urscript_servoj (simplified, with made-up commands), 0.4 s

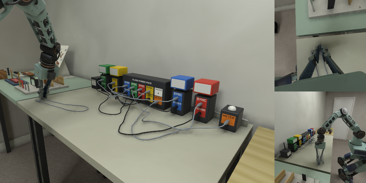R joints -10 43 36 92 -2 39 -63, 452 425 25, -7 42 -91, 98 18 1, 11. Torso joints 222. Base. Camera 115 -565 312, 71 65 -27, 68 -74 2
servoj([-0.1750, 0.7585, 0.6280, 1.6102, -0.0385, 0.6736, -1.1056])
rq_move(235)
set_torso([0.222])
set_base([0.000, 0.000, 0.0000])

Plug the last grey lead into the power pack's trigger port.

servoj([-0.1681, 0.7302, 0.6266, 1.6166, -0.0320, 0.6914, -1.0888])
rq_move(255)
set_base([0.000, 0.000, 0.0003])
